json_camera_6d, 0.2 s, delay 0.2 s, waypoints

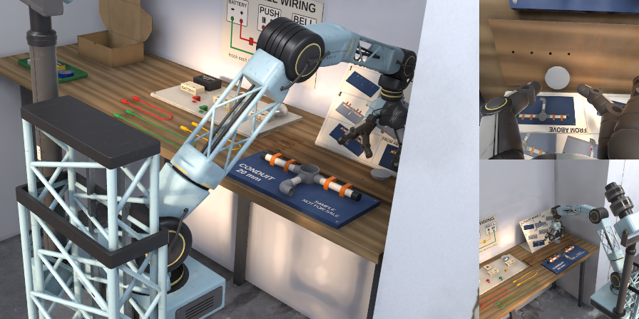R 405 -10 1983, -5 90 43, -71 -34 62, 65, tips 0 -45 176, 30 125 157, 0 43 178, -30 124 157. Base. Camera 896, 5 -90 -43
{"arm": {"position": [0.405, -0.010, 1.983], "rotation": [-0.706, 0.274, -0.653, -0.707, -0.335, 0.623], "gripper": 0.065, "thumb": [0.000, -0.045, 0.176], "index": [0.030, 0.125, 0.157], "middle": [0.000, 0.043, 0.178], "ring": [-0.030, 0.124, 0.157]}, "base": [0.000, 0.000, 0.000]}

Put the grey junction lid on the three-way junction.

{"arm": {"position": [0.405, -0.007, 1.985], "rotation": [-0.714, 0.274, -0.645, -0.699, -0.338, 0.630], "gripper": 0.066, "thumb": [0.000, -0.045, 0.176], "index": [0.030, 0.124, 0.157], "middle": [0.000, 0.044, 0.178], "ring": [-0.030, 0.124, 0.158]}, "base": [0.000, 0.000, 0.000]}
